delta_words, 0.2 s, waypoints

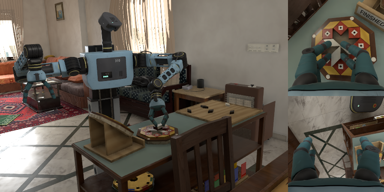R -517 281 1198, 0 100 0, 89 0 46, 112, tips 19 -66 131, 19 66 131, -19 66 131, -19 -66 131. L 64 457 1262, 6 79 -61, -99 14 9, 20, tips 19 18 131, 19 -18 131, -19 -19 131, -19 19 131. Base. Camera 1342, -1 24 97, 100 4 0

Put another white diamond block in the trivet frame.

R right 0 tipaway 0t500500500i500500500m500500500r500500500 L down 9 tipaway 0 open 1t500500500i500500500m500506499r500494498 B500500500
